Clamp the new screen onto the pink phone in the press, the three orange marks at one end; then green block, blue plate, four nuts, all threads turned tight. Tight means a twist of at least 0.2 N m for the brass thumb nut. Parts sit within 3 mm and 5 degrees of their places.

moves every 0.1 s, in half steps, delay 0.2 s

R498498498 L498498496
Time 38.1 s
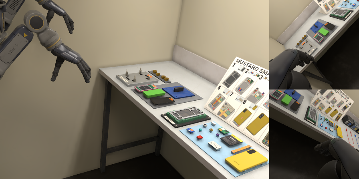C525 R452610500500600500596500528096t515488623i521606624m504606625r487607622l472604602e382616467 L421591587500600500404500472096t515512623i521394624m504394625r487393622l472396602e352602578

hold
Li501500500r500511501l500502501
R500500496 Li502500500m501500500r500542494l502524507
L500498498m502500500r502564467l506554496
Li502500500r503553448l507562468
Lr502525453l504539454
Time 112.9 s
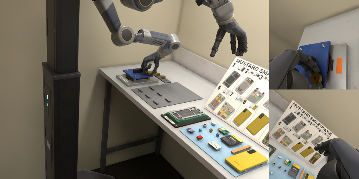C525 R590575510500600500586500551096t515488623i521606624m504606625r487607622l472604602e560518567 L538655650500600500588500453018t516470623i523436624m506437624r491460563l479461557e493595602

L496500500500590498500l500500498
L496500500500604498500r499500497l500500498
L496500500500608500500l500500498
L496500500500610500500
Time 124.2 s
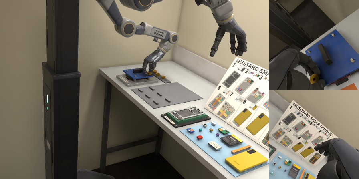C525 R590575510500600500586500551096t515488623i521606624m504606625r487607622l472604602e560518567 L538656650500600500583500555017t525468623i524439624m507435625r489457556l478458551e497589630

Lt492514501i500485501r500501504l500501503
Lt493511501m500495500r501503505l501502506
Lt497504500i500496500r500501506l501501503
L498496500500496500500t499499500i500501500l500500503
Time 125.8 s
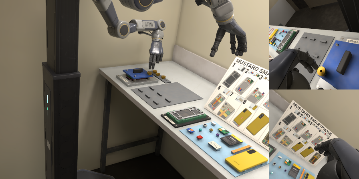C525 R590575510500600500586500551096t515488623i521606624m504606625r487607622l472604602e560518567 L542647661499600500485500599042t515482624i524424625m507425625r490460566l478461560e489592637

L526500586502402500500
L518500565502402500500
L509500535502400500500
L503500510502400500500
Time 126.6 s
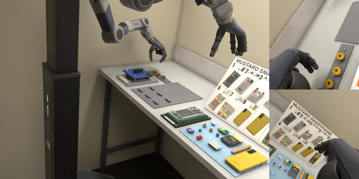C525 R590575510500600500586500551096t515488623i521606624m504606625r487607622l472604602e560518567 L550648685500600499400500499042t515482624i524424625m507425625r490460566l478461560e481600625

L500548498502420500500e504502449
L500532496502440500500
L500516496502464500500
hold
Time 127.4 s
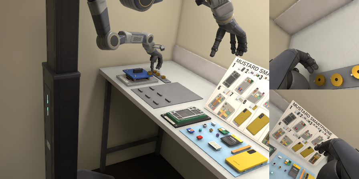C525 R590575510500600500586500551096t515488623i521606624m504606625r487607622l472604602e560518567 L549661685501600500436500424042t515482624i524424625m507425625r490460566l478461560e477604610

hold
L500500498
hold
L498498498
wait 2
L498508498t500495500i500506500m500506500
L498516500t500489500i500512500m500512500
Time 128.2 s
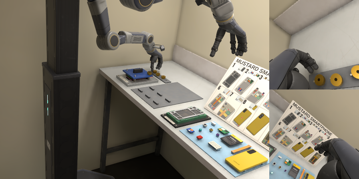C525 R590575510500600500586500551096t515488623i521606624m504606625r487607622l472604602e560518567 L550661685500600500435500424042t515482624i524424625m507425625r490460566l478461560e477604610

L498518500t500489500i500512500m500512500
L498516500t500495500i500504500m499501500
L498510500t500497499i500501499m499501499r500500499l501500499
L498504498500500502500t500493498i499502499m499503498r500500497l501500498
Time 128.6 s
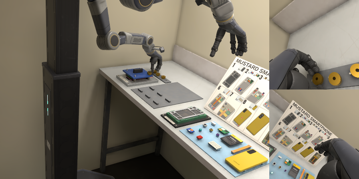C525 R590575510500600500586500551096t515488623i521606624m504606625r487607622l472604602e560518567 L550664685500600500435500424024t515473624i524434625m507435625r490460566l478461560e477604610

Lt501487496i499507498m500508497l501500497
Lm500507498r500500497
Lt501489497r500500497l501500497
L498494500r500500497
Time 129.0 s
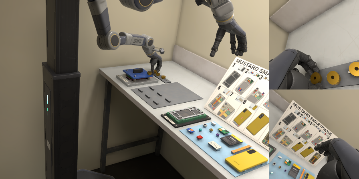C525 R590575510500600500586500551096t515488623i521606624m504606625r487607622l472604602e560518567 L550666685499600500435499424019t515470623i523436625m506436624r490460564l479461558e478603610

L498486500r500500497l501499498
L496474498r500500497l500500498
L483454489
L468438479500496500500t501488497i499506499m500506498r500499497l500500498
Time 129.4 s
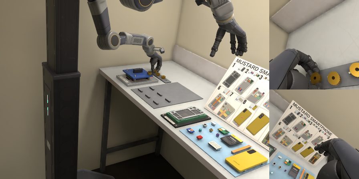C525 R590575510500600500586500551096t515488623i521606624m504606625r487607622l472604602e560518567 L550665685500600500435500424019t515470623i524436625m506436625r490461561l479461555e478603610

L449436466500474500500
L434442458500450500500
L432458456500430500500r500499499l500499499
L436474460498414500500
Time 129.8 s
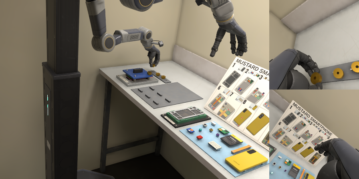C525 R590575510500600500586500551096t515488623i521606624m504606625r487607622l472604602e560518567 L541651679500600500446500416018t515470624i524436625m506436625r490460558l479460552e466607605

L447486469498404500500
L458494476500398502500t501489497r499499499l500499499
L474500484500396502500
L489500493500394502500e615460486
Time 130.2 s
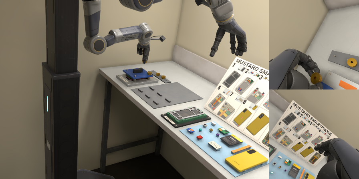C525 R590575510500600500586500551096t515488623i521606624m504606625r487607622l472604602e560518567 L529646671501600500509499400018t515470624i524436625m506436625r490459557l478459552e466607602

L496506498500394502500r500498499l500499500e626448499
L500518498500396500500
L500522500500410500500
L498520502500430500500
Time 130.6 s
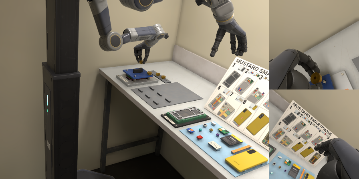C525 R590575510500600500586500551096t515488623i521606624m504606625r487607622l472604602e560518567 L526647670500600500571500430018t515470624i524436625m506436625r490458556l478459551e484600601

L496512500500456500500
hold
hold
hold
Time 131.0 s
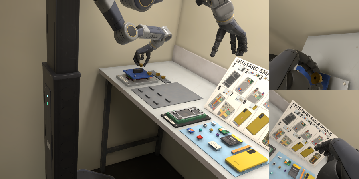C525 R590575510500600500586500551096t515488623i521606624m504606625r487607622l472604602e560518567 L527652670500600500597500477018t515470624i524436625m506436625r490457556l478458551e499591608

L498508500
L498516500498502500500t502482495i499509497m500509497
L498516500t502480493i498511496m499511496
L498512500500506500500t502478493i498512496m499512496
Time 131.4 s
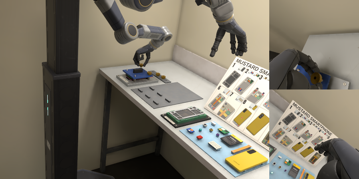C525 R590575510500600500586500551096t515488623i521606624m504606625r487607622l472604602e560518567 L527652670500600500597500478018t515470624i524436625m506436625r490457556l478458551e499591608

L498506498500524500500
L498502498500548498500
L496502498500576498500t502478492
L496502496500598500500
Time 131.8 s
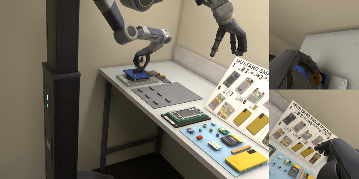C525 R590575510500600500586500551096t515488623i521606624m504606625r487607622l472604602e560518567 L527655670500600500594500465017t516469624i524437625m505437625r490457556l478458551e494594606

L496502498500606500500
L496502498500608500500
L496502498500610500500
L496504498500610500500
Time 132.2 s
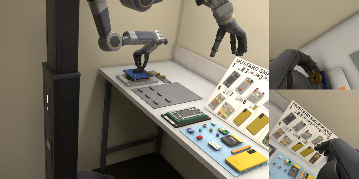C525 R590575510500600500586500551096t515488623i521606624m504606625r487607622l472604602e560518567 L526655670500600500556500417017t517469624i524437625m505438625r490457556l478458551e477603601

L496504498500606500500
L496502498498600500500t500478492i498512496
L496502498498590500500
L496504498500580498500
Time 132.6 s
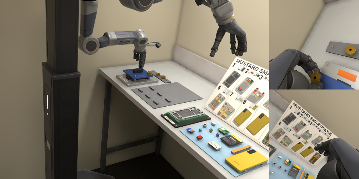C525 R590575510500600500586500551096t515488623i521606624m504606625r487607622l472604602e560518567 L526655670500600500478500403017t517469624i524437625m505438625r490457556l478458551e451609606

L496504498500576498500
L496502498500572500500
L496502500500570500500
L496504498500572500500t500479492
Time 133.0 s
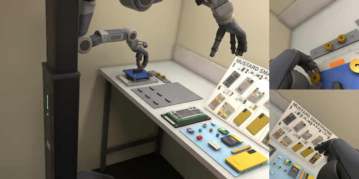C525 R590575510500600500586500551096t515488623i521606624m504606625r487607622l472604602e560518567 L526655670500600500420499440017t516469624i524437625m505437625r490457556l478458551e446608606

L496504500500576500500
L496504500498584500500
L496502500498590500500
L498502500500598500500
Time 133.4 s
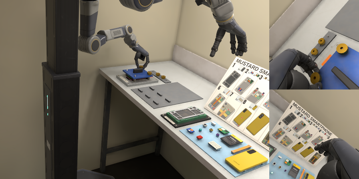C525 R590575510500600500586500551096t515488623i521606624m504606625r487607622l472604602e560518567 L526655670499600500400499491017t515469624i524437625m505437625r490457556l478458551e463608607

L498502502500606500500
L498500502500610500500
L498500502500610500500
L498500502500610500500e545454578
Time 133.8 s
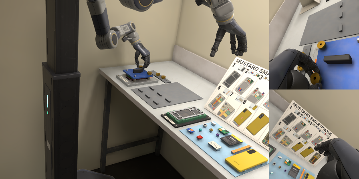C525 R590575510500600500586500551096t515488623i521606624m504606625r487607622l472604602e560518567 L526655670500600500421500562017t515470624i523437625m505438625r490457556l478458551e480601622

L498500502500610500500
L498500502500608500500
L498500502500608500500
L498500500500610500500
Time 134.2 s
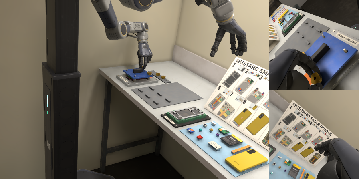C525 R590575510500600500586500551096t515488623i521606624m504606625r487607622l472604602e560518567 L526655670500600500482500598017t515469624i523437625m505438625r490457556l478458551e487594634

L500500500500598500500
L500500500500566500500e509488511
L500500502500536500500e490494523
L498500502500524500500e479492536
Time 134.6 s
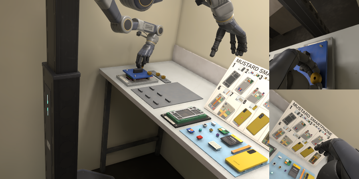C525 R590575510500600500586500551096t515488623i521606624m504606625r487607622l472604602e560518567 L526655670500600500557500582017t515469624i523437625m505438625r490457556l478458551e492588640

L500500502500524498500e476488542
L498500500500518498500e483488534
L498500500500508500500
hold
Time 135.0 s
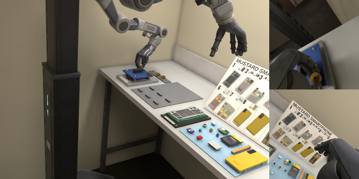C525 R590575510500600500586500551096t515488623i521606624m504606625r487607622l472604602e560518567 L527655670500600500576500565017t515469623i524437625m505437625r490457556l478458551e487586648

hold
hold
L496500500500492498500t500489497i499506498m501506497
L496500500500478498500t501500500i500501500m500501500
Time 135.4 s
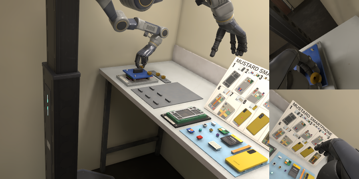C525 R590575510500600500586500551096t515488623i521606624m504606625r487607622l472604602e560518567 L527655670499600500577501563017t514469623i524437625m505437625r490457556l478458551e488586648

L496500498500450500500t500502500i500498500m500499500
L496500498502422500500t501503500i500497500m499498500
L498500500500404500500t501503500i500496500m500497500
L498498500500394500500
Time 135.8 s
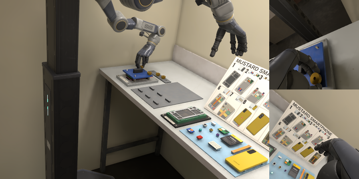C525 R590575510500600500586500551096t515488623i521606624m504606625r487607622l472604602e560518567 L526655670500600500557500582021t514472624i524436625m505435626r490457556l478458551e486587649

L496498498500392500500t500501500m500499500
L496498496500392500500
L498498496500392500500i500501500
L498498496500392500500i499500500m500499500r500502502l500501502
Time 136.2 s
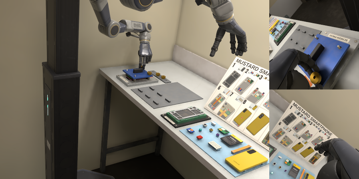C525 R590575510500600500586500551096t515488623i521606624m504606625r487607622l472604602e560518567 L526655671500600500470500595026t514474624i524433625m505433626r490457556l478458551e472598641

L498500498500392500500t500501500i500499500m501499500r500501504l500501503
L500500498500392500500r500502507l501502506
L500498496500392500500r500501506l501501503
L498498496502394500500t501501501r500501505
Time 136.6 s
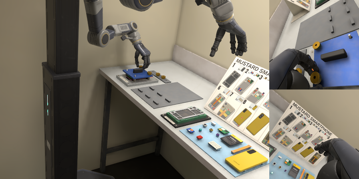C525 R590575510500600500586500551096t515488623i521606624m504606625r487607622l472604602e560518567 L526655670500600499409500541027t514474624i524432625m506432626r490458559l478459554e461607622

L500498496502402500500r500501503l500500502
L500500498500412500500r500500502
L502500498500418500500r500500502
L502500498500422500500l500500501
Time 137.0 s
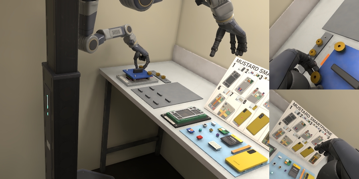C525 R590575510500600500586500551096t515488623i521606624m504606625r487607622l472604602e560518567 L525655670500600500403500475028t515475625i524432625m506432626r490460564l478460557e451608609

L500500498500424500500
L500500498500424500500l501500501
L500500498500422500500
L500498500500420500500
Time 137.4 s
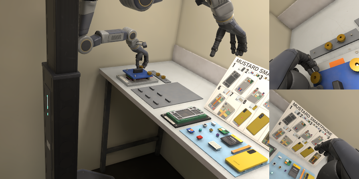C525 R590575510500600500586500551096t515488623i521606624m504606625r487607622l472604602e560518567 L526655670500600499439499421029t515475625i524432625m506432626r490460566l478460558e445608605

L500498502502414500500l500501501
L498500502500404500500
L498498502500394500500
L498498502500390502500
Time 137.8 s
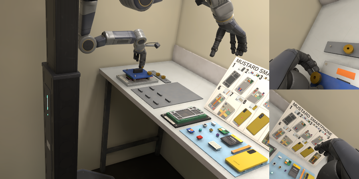C525 R590575510500600500586500551096t515488623i521606624m504606625r487607622l472604602e560518567 L526655670500600499501499400029t515475625i524432625m506432626r490460566l479461559e453608612

L498498500500390502500
L498498500500390500500
L498498500498396500500
L498498498498404500500
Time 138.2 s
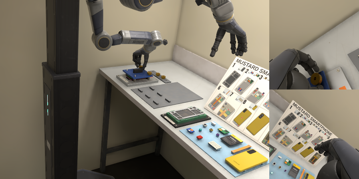C525 R590575510500600500586500551096t515488623i521606624m504606625r487607622l472604602e560518567 L526655670500600501567500426029t515475625i524432625m506432626r490460566l478461559e469606618

L498498498498432500500
L498498498500470500500
hold
hold
